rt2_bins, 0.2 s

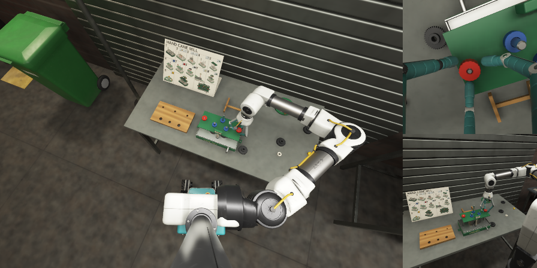R 443 -215 171, 0 0 -100, 94 33 0, 39, tips 0 -26 200, 23 13 199, -23 13 199. Base. Camera 34 -8 1150, 36 1 -93, 3 -100 -1

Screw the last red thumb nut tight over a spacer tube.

0 128 128 128 128 128 154 210 128 131 128 126 127 128 130 127 128 128 128 128
